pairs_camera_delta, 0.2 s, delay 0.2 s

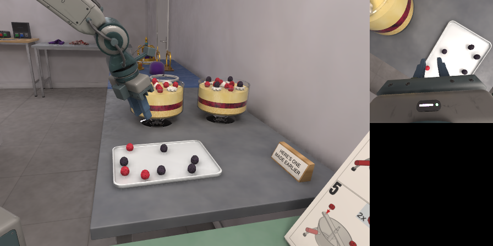R -118 -29 715, 21 74 64, 78 27 -57, 29. Base. Camera 360, 4 -93 -37

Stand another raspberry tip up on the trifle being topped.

position x=-19 y=+71 z=-71 rotation rx=-1.2 ry=+15.5 rz=+6.3 | base forward=+0 left=+0 turn_left=+0.0
